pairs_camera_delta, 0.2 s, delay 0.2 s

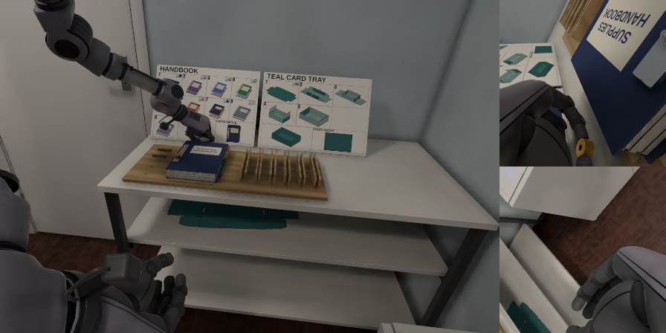R -103 138 378, 14 -26 96, 29 94 21, 16, tips 15 31 124, 22 62 125, 5 62 125, -12 63 122, -31 63 109. L -178 -91 1131, 8 63 77, -99 -2 12, 6, tips 15 -31 108, 22 -59 110, 5 -43 67, -12 -41 60, -27 -39 55. Base. Camera 491, 5 -88 -48

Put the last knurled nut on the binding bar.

R: position x=+0 y=+0 z=+0 grip=+1 thumb thumb_x=+0 thumb_y=+0 thumb_z=+0 index index_x=+0 index_y=+1 index_z=+0 middle middle_x=+0 middle_y=+0 middle_z=+1 ring ring_x=+0 ring_y=+0 ring_z=+0 little little_x=+0 little_y=+0 little_z=+0 | L: position x=+3 y=-36 z=-34 rotation rx=-13.4 ry=-9.3 rz=-1.2 grip=-3 thumb thumb_x=+0 thumb_y=-3 thumb_z=-1 index index_x=+0 index_y=+3 index_z=-1 middle middle_x=+0 middle_y=+0 middle_z=+0 ring ring_x=+0 ring_y=+0 ring_z=+0 little little_x=+0 little_y=+0 little_z=+0 | base forward=+0 left=+0 turn_left=+0.0
